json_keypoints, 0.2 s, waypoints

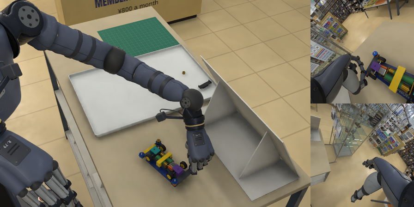R 473 -189 468, 0 0 -100, 100 0 0, 96, tips 15 -12 123, 21 106 124, 4 106 125, -13 107 122, -28 104 102. L 605 265 44, 1 0 -100, -63 78 0, 0, tips 19 -35 106, 23 -57 108, 7 -44 65, -9 -40 58, -21 -40 53. Base. Camera 789 -417 1010, -30 65 -70, 91 42 0
{"right": {"points": [473.1, -188.8, 587.7, 415.0, -188.7, 467.7, 531.0, -188.9, 467.6], "thumb": [14.9, -12.1, 123.1], "index": [21.1, 105.7, 124.2], "middle": [3.9, 106.3, 125.3], "ring": [-12.5, 106.7, 121.6], "little": [-28.1, 104.4, 102.2]}, "left": {"points": [604.0, 264.3, 163.9, 598.5, 272.6, 43.9, 611.2, 256.8, 43.9], "thumb": [18.6, -35.4, 105.6], "index": [22.8, -57.3, 108.3], "middle": [6.5, -44.0, 65.3], "ring": [-9.5, -40.1, 58.2], "little": [-21.2, -40.4, 52.5]}, "base": [0.0, 0.0, 0.000]}

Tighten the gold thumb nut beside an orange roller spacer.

{"right": {"points": [472.6, -189.3, 587.8, 414.5, -189.2, 467.8, 530.5, -189.3, 467.7], "thumb": [14.9, -12.0, 123.1]}, "left": {"points": [603.6, 263.0, 163.8, 599.3, 271.9, 43.8, 609.6, 254.7, 43.8], "thumb": [19.6, -48.4, 98.6], "index": [21.8, -42.3, 98.3], "middle": [6.6, -45.0, 63.3], "ring": [-10.5, -41.1, 57.1], "little": [-21.2, -41.4, 51.5]}, "base": [0.1, 0.2, 0.000]}
